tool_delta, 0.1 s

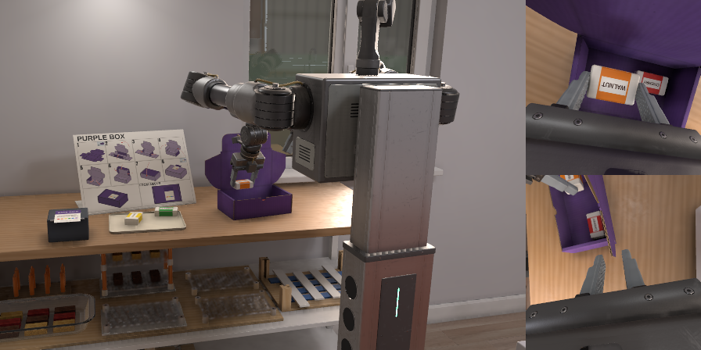R 108 441 2201, -46 86 -23, -44 1 90, 26. L -60 531 2037, -18 91 38, 89 -1 45, 67. Base. Camera 647, 1 24 97, 100 -3 0

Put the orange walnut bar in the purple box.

R501500500500500500500 L491499549500500500499 B500500500
